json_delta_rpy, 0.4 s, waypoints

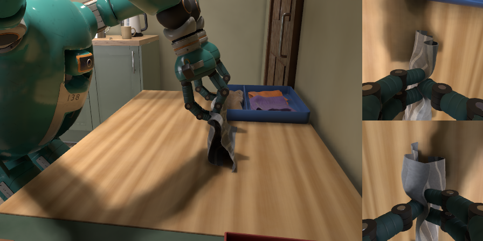R 557 -183 109, 37 1 -93, -93 -1 -37, 0, tips 0 -7 142, 12 9 145, -12 7 144. L 557 -22 109, 36 1 -93, 93 1 36, 0, tips 0 5 142, 12 -6 145, -12 -6 144. Base. Camera 605 -845 318, -17 93 -32, 98 18 -1

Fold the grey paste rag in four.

{"right": {"position": {"x": -23.5, "y": 0.7, "z": -17.3}, "rotation": {"roll": -0.1, "pitch": -1.8, "yaw": 0.0}, "thumb": {"thumb_x": 0.0, "thumb_y": 24.2, "thumb_z": -15.7}, "index": {"index_x": 0.0, "index_y": -20.9, "index_z": -10.9}, "middle": {"middle_x": 0.0, "middle_y": -19.8, "middle_z": -10.6}}, "left": {"position": {"x": -23.2, "y": -0.6, "z": -16.6}, "rotation": {"roll": 0.0, "pitch": -2.0, "yaw": 0.0}, "thumb": {"thumb_x": 0.0, "thumb_y": -23.3, "thumb_z": -15.4}, "index": {"index_x": 0.0, "index_y": 20.3, "index_z": -10.9}, "middle": {"middle_x": 0.0, "middle_y": 19.6, "middle_z": -10.6}}}
